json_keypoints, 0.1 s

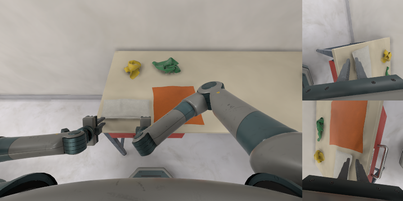R 435 26 832, 68 -1 -73, -73 1 -68, 22. L 438 280 832, 68 0 -74, 74 0 68, 20. Base. Head 0 55. Camera 125 3 1490, 57 0 -82, 0 -100 0
{"right": {"points": [353.7, 26.7, 920.3, 450.9, 25.9, 846.8, 419.7, 26.1, 817.9]}, "left": {"points": [356.8, 280.3, 920.5, 452.7, 279.8, 845.7, 423.0, 280.0, 818.4]}, "base": [0.0, 0.0, 0.000], "head": [0.001, 0.959]}

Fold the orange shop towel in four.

{"right": {"points": [372.0, 22.6, 938.3, 454.0, 21.7, 848.2, 418.1, 21.9, 825.5]}, "left": {"points": [375.1, 277.3, 939.1, 457.0, 276.6, 848.7, 420.3, 276.8, 825.8]}, "base": [-0.1, 0.1, 0.000]}
